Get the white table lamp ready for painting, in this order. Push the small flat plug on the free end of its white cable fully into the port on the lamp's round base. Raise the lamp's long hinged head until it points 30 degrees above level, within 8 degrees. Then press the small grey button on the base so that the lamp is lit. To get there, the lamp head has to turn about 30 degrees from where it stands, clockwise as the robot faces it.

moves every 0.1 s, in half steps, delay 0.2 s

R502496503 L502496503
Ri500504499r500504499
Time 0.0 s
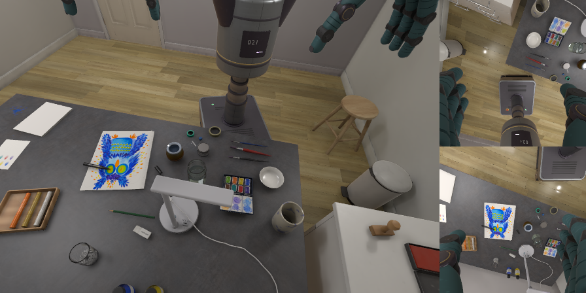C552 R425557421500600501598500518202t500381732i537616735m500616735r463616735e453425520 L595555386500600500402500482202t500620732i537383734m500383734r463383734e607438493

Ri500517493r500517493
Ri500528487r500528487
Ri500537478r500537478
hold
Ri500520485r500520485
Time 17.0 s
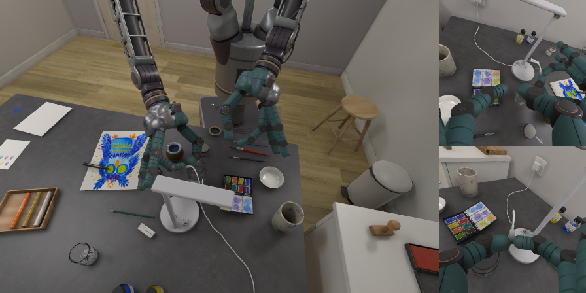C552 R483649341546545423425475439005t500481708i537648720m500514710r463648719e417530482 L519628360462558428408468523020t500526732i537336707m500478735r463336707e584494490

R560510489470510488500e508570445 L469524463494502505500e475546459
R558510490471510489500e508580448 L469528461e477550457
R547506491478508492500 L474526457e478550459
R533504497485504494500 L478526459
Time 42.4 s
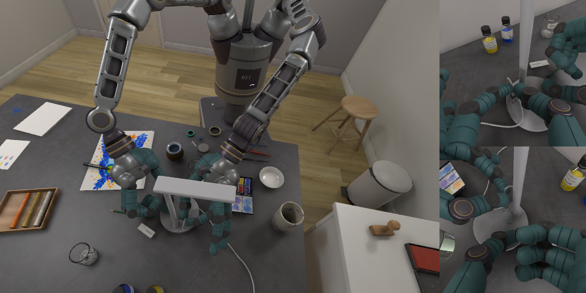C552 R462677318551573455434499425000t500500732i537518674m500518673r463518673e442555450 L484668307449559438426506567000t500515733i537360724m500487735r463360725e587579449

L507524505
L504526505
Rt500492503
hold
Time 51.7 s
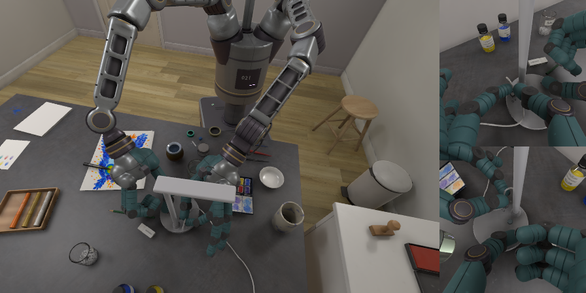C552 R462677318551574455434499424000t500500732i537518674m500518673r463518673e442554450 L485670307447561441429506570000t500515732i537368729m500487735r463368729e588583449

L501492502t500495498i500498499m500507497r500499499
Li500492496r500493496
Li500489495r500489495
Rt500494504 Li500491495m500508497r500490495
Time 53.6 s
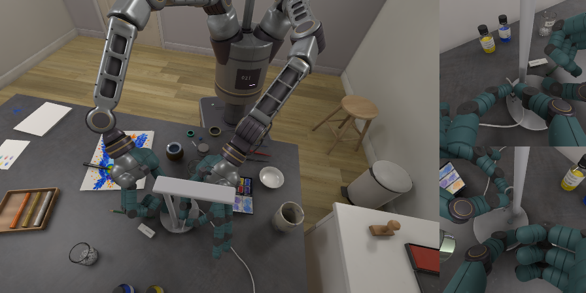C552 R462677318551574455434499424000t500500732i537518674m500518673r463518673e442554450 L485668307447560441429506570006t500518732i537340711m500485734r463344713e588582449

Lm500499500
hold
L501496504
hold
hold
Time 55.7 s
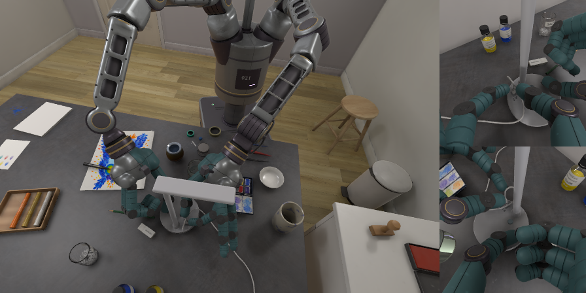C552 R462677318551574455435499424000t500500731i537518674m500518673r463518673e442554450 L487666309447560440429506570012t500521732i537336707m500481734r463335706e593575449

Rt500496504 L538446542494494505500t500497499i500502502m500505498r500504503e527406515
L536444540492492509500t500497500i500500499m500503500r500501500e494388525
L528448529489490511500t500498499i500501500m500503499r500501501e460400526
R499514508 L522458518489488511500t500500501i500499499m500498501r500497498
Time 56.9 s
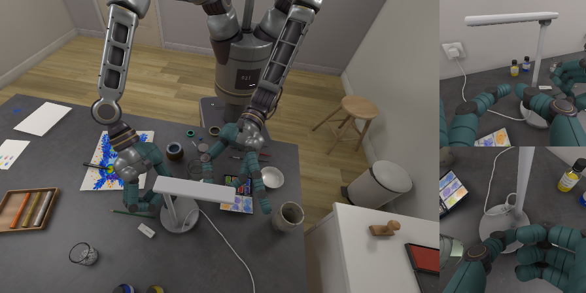C552 R467671319545574450426500433000t500497734i537518674m500518673r463518673e444541454 L507635320457524413411502545005t500518732i537341711m500485735r463336706e578531463

R566494504503538500500 L523444497474480513500i500496496
R565494505503538500500 L516454478479484509500i500496496
R564496503501536502500 L507462457485488507500i500496497
R557500501501532502500 L499474447i500492493e479540486
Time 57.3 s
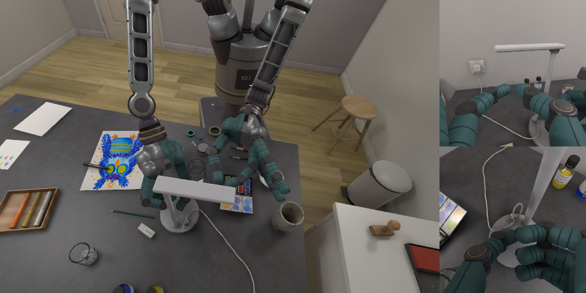C552 R479671319530575441411501455000t500499732i537518674m500518673r463518673e451531455 L513623320468505405405501532006t500519732i537344714m500484735r463336707e574532463

R544506501501524502500 L495478448
R529516498500514500500 L494484454
R516522498500506500500 L496486465i500494495
R503516498 L496492482
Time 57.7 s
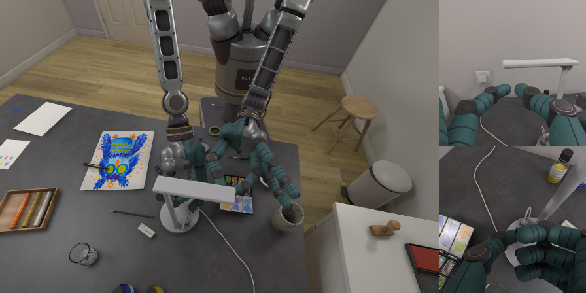C552 R488672319516575436403500475000t500499732i537518674m500518673r463518673e457529453 L512618309472500404404500528006t500519732i537340711m500484735r463336707e572538461

Li500497497
R501494504
L501496504
hold
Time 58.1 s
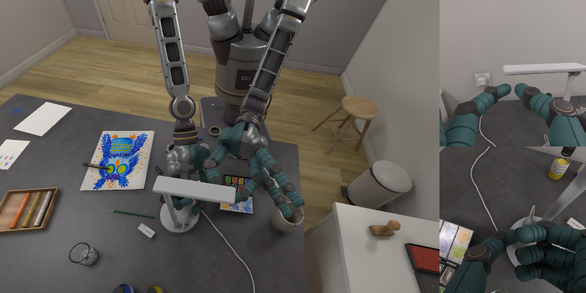C552 R489675318515575436403500477000t500499732i537518674m500518673r463518673e457531452 L512618305472500404404500528006t500519732i537336707m500484735r463336707e572539460

hold
L501496502
R501496502 L501496502
hold
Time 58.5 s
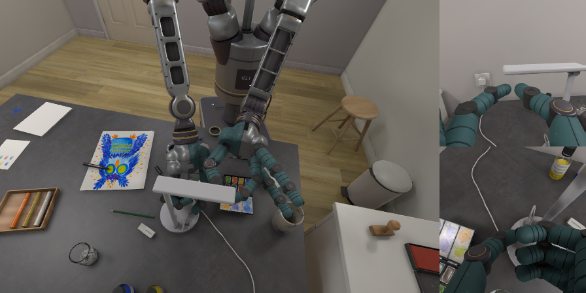C552 R489675318516575436403500476000t500499732i537518674m500518673r463518673e457531452 L512618305472500404404500528006t500519732i537336707m500484735r463336707e572539460

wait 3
R501500504
R501504504
R502506503
R501506502
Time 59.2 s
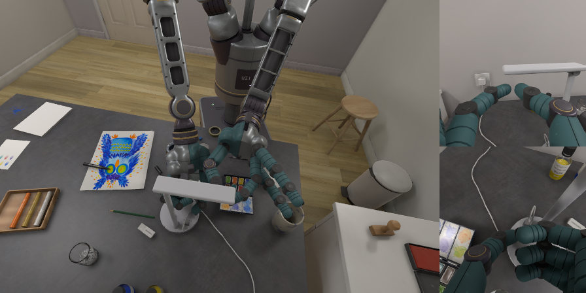C552 R489676318516575436403500476000t500499732i537518674m500518673r463518673e457532452 L512618305472500404404500528006t500519732i537336707m500484735r463336707e572539460

R501496502
R500494503
hold
hold
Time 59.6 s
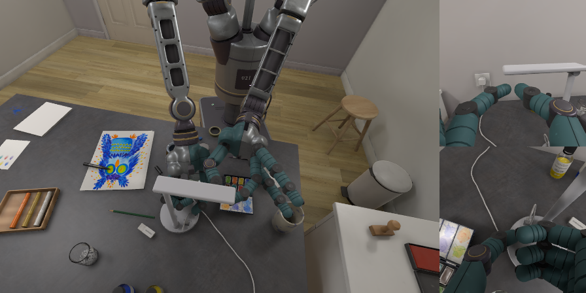C552 R489677318516575436403500476000t500500732i537518674m500518673r463518673e456533452 L512618305472500404404500528006t500519732i537336707m500484735r463336707e572539460

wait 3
R502500503
R502506503
R501510502
R500516503
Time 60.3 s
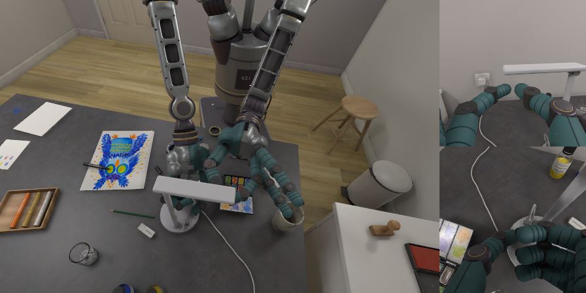C552 R490677318516575436403500476000t500500732i537518674m500518673r463518673e456533452 L512618305472500404404500528006t500519732i537336707m500484735r463336707e572539460

R498520504
R495524504
R495524504t500497503
Rt500496503
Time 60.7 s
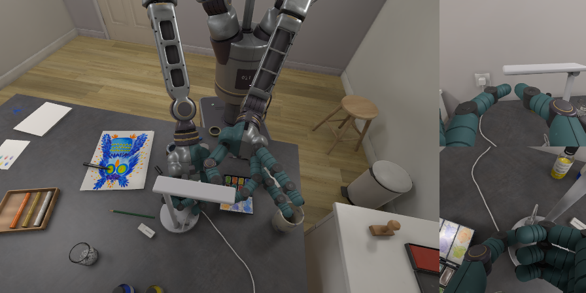C552 R490677318516574435403500476000t500503730i537518674m500518673r463518673e454535452 L512618305472500404404500528006t500519732i537336707m500484735r463336707e572540460

Rt500495504
Rt500494504
Rt500493505
R492526503t500493505 L501494502
R492528503t500492505 L501490502
R492530503t500492505 L501486502
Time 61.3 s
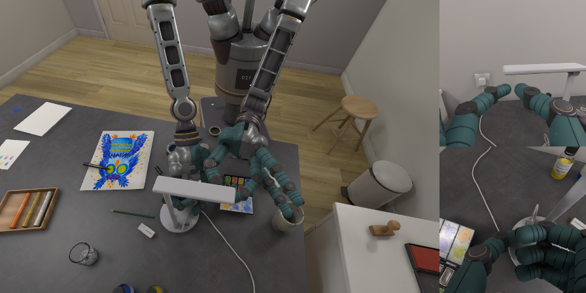C552 R490677318516574435403500476000t500503730i537518674m500518673r463518673e454535452 L512618305472500404404500528006t500519732i537336707m500484735r463336707e571540460

Rt500491506 L502486499
L502486499
R495530504t500490506 L500488500
L500488500
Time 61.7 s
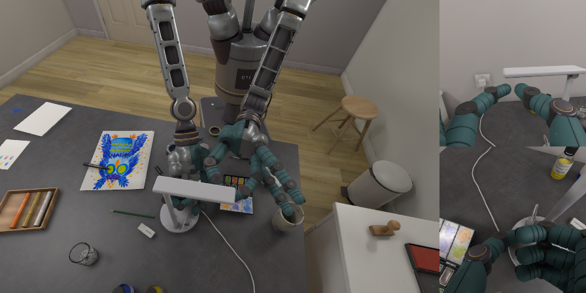C552 R490677318516574435403500476000t500502730i537518674m500518673r463518673e453535452 L512615305472500404404500528006t500519732i537336707m500484735r463336707e572538460

Rt500490506 L500488500
Rt500489507 L502486499
L501486502
L503486500
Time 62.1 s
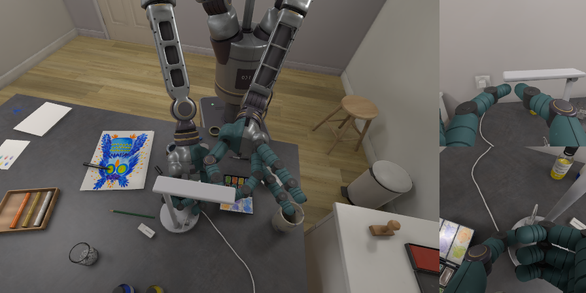C552 R490677318516574435403499476000t500502731i537518674m500518673r463518673e453535452 L512613305472500404404500528006t500519732i537336707m500484735r463336707e572537461

Rt500488507 L500486500
L500500500
Rt500487507
R497532502
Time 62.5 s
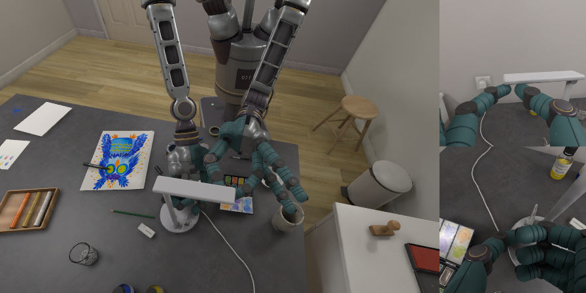C552 R490677318516574435403499476000t500502731i537518674m500518673r463518673e453535452 L512612305472500404404500528006t500519732i537336707m500484735r463336707e572536461

hold
Rt500486507 L503498500
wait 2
L502492499499500496500
Rt500486507 L502486499499500493500t500500499
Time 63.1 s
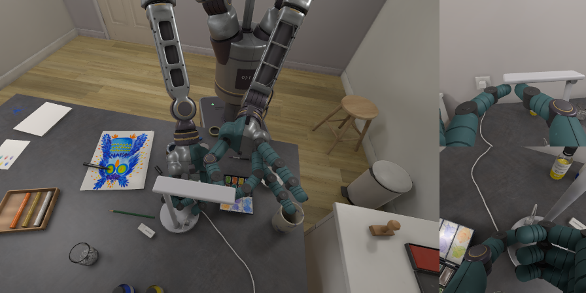C552 R490677318515574435403499476000t500501731i537518674m500518673r463518673e453535452 L512612305472500404404500528006t500519732i537336707m500484735r463336707e573536461

L500480500499500488500
R498530504 L501476502499500488500
Rt500486508 L501478502499500493500
R500530503
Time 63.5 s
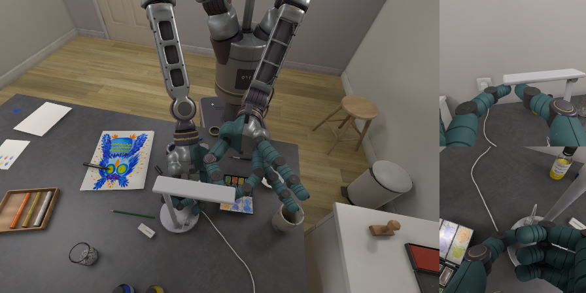C552 R490677318515574435403499476000t500501732i537518674m500518673r463518673e453535452 L512610305472501404404507528006t500519731i537336707m500485735r463336707e571534463

hold
Rt500486507 L501492502498500501500t500499500
hold
L501494502
L501492502500500500500m500499500
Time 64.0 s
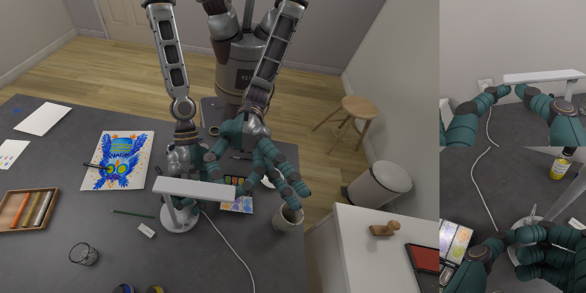C552 R490677318515574435403499476000t500500732i537518674m500518673r463518673e453535452 L512609305472502404404509528006t500519732i537336707m500485735r463336707e571533463

L500484500499500493500t500499500
L498474501499500488500
L497464502498500481500
Rt500486506 L497462502498500478500
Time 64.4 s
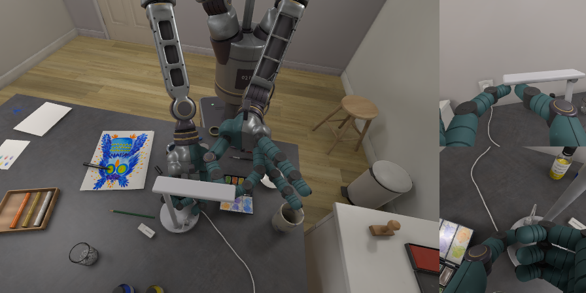C552 R490677318515574435403499476000t500500732i537518674m500518673r463518673e453535452 L512608305472502404405514528006t500518732i537336707m500484734r463336707e570531464

L494460502497500477500
L494462502499500476500
L491460502499500476500
L490460503499500476500e466478524
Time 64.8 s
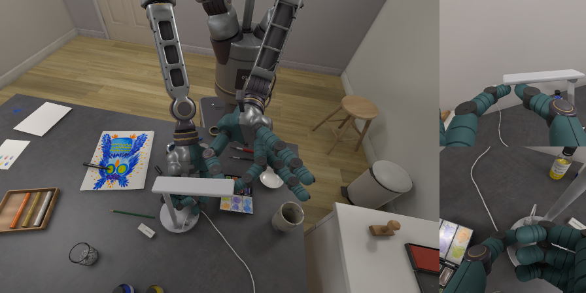C552 R490677318515574435403499476000t500500731i537518674m500518673r463518673e453535452 L511601305472505404409530528006t500518732i537336707m500484734r463336707e567525468

L488460501497500477500
L487462503497498477500
Rt500487506 L490468503498498481500
Rt500488506 L490474503499498486500
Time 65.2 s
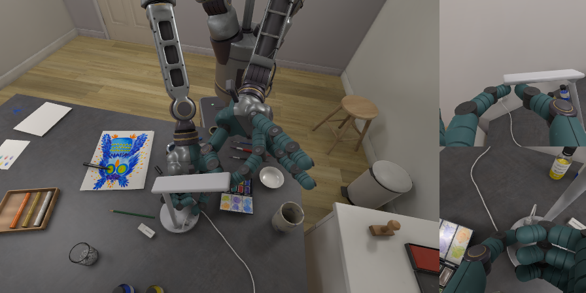C552 R489677318515574435403499476000t500500731i537518674m500518673r463518673e453535452 L509595306473508404416546528006t500519732i537336707m500484734r463336707e561521473

L494484502
hold
L501494502500500500500
Rt500489506
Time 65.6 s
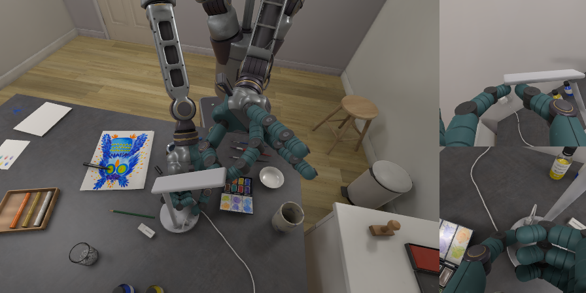C552 R490677318515574435403499476000t500500731i537518674m500518673r463518673e453535452 L508592306474510404419552527007t500519732i537336707m500484734r463336707e558519476

hold
L501498502t500498499
L508512501m500500501
L517522509t500497499
Rt500490506 L526524530
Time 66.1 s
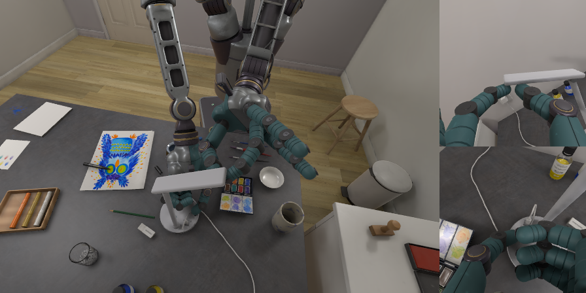C552 R490677318515574435403499476000t500500731i537518674m500518673r463518673e453535452 L508592306474510404419553527007t500519732i537336707m500484734r463336707e558519475

R501526504 L530516555t500499500
R499512506 L535506577t500501500m500500499
R498496504 L540502590t500504500m500498499e516450533
R490484500 L550500596t500509500m500492499
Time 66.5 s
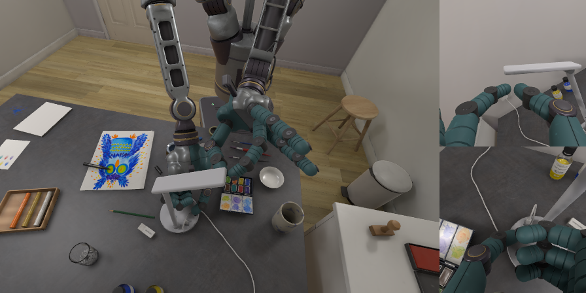C552 R490677318515574435403499476000t500500731i537518674m500518673r463518673e454534452 L512595313474509404419552527005t500517732i537336707m500484735r463336707e562513478

R480478498t500492504 L556496594t500514500m500487500
R461480495t500498501 L564496587t500517500m500483500
R449486494t500506497 L560498577t500516500m500484500
R444492493t500508496 L548500559
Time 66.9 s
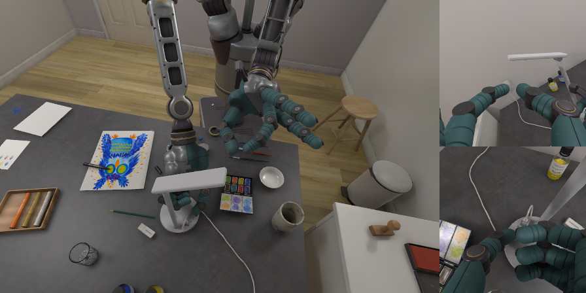C552 R486675317516575436403500476000t500491737i537518674m500518673r463518673e457531452 L522596332474509404419552527023t500527732i537336707m500475734r463336707e568502486

R448496492t500508496 L534500540e513488507
R457500493 L519500521
R469502496
R487500500
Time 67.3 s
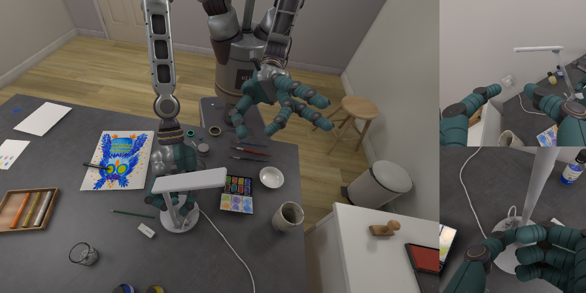C552 R475674315516575436403500476000t500498733i537518674m500518673r463518673e455532453 L531596343474509404419552527049t500540732i537336707m500462734r463336707e572497489

L504498502
R502496503
hold
hold
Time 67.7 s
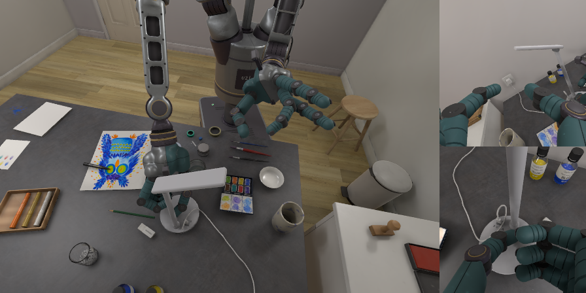C552 R473675315516575436403500476000t500500732i537518674m500518673r463518673e454532453 L531596343474510404419552527050t500540732i537336707m500462734r463336707e572497489

hold
R501498502
R500502500
R500506500
R501508502
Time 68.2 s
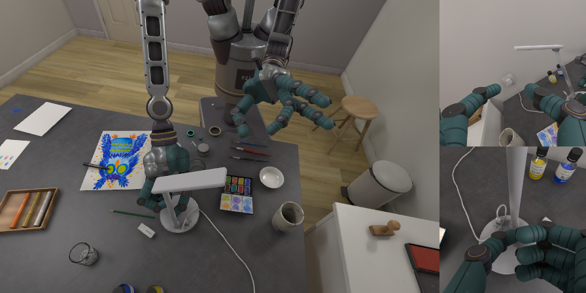C552 R472675315516575436403500476000t500500732i537518674m500518673r463518673e454533453 L531596343474510404419552527050t500540732i537336707m500462734r463336707e572497489

R502506503
R500508503
R500508503
R501496502
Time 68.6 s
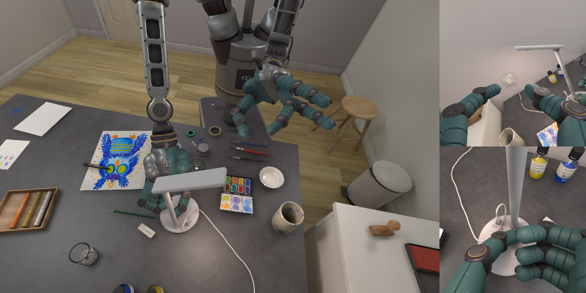C552 R473676314516575436403500476000t500501732i537518674m500518673r463518673e453534452 L531596343474510404419552527050t500540732i537336707m500462734r463336707e572497489

R500496503
Rt500499501
hold
hold
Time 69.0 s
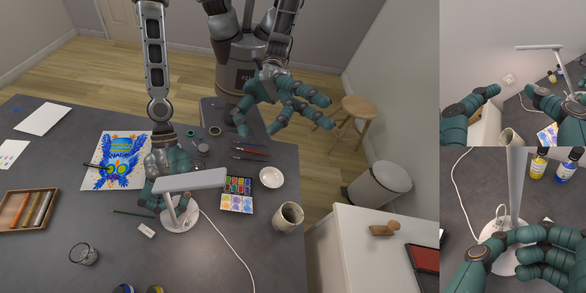C552 R472676314516575436403500476000t500501732i537518674m500518673r463518673e453534452 L531596343474510404419552527050t500540732i537336707m500462734r463336707e572497489

Rt500498501
R501496504
R499482508
R498464514
R496452521t500499500
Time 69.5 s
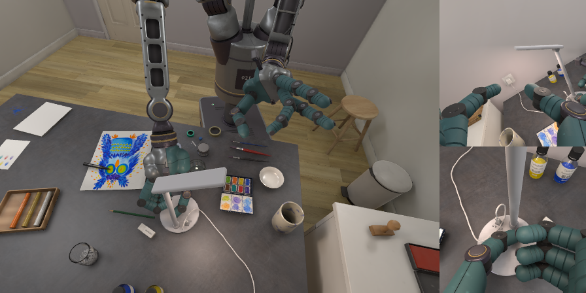C552 R472676314516575436403500476000t500500732i537518674m500518673r463518673e453533453 L531596343474510404419552527050t500540732i537336707m500462734r463336707e572497489

R495448532t500500499
R490448551
R483444569t500501500
R480442582
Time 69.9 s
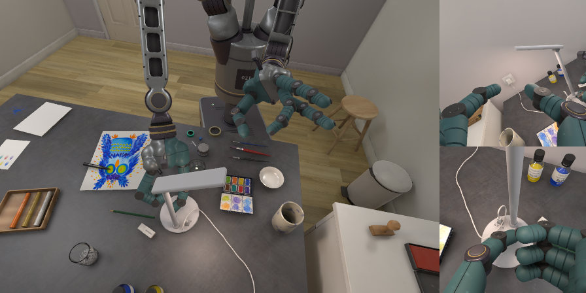C552 R471667319515575435403500477000t500499732i537518674m500518673r463518673e451524459 L531596343474510404419552527050t500540732i537336707m500462734r463336707e572497489

R478442586
R482446580
R482450575
R487462561
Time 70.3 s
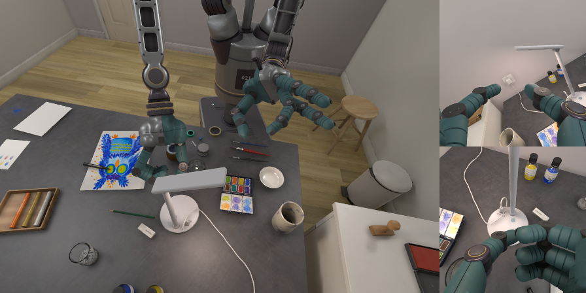C552 R467656335514574435403499477000t500500732i537518674m500518673r463518673e442512474 L531596343474510404419552527050t500540732i537336707m500462734r463336707e572497489

R492472545
R496486524
hold
R502498503
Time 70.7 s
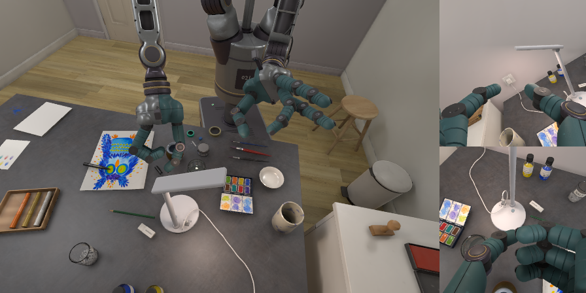C552 R465649346515575435403500477000t500500732i537518674m500518673r463518673e439506482 L531596343474510404419552527050t500540732i537336707m500462734r463336707e572497489

hold
hold
R500496503
hold
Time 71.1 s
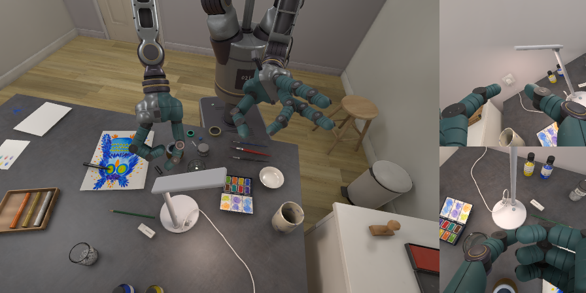C552 R465649346516575436403500476000t500500732i537518674m500518673r463518673e440505482 L531596343474510404419552527050t500540732i537336707m500462734r463336707e572497489

hold
hold
hold
hold
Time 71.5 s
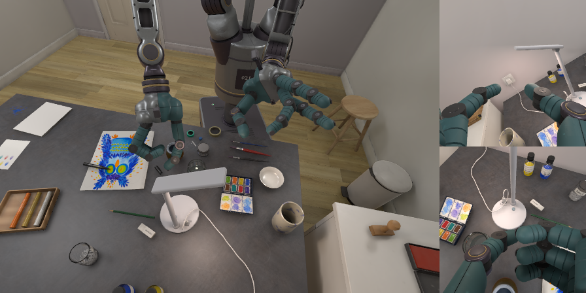C552 R465649346516575436403500476000t500500732i537518674m500518673r463518673e441505482 L531596343474510404419552527050t500540732i537336707m500462734r463336707e572497489

hold
hold
hold
hold
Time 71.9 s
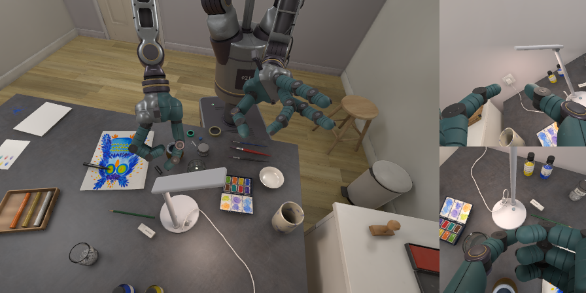C552 R465649346516575436403500476000t500500732i537518674m500518673r463518673e441505482 L531596343474510404419552527050t500540732i537336707m500462734r463336707e572497489

done
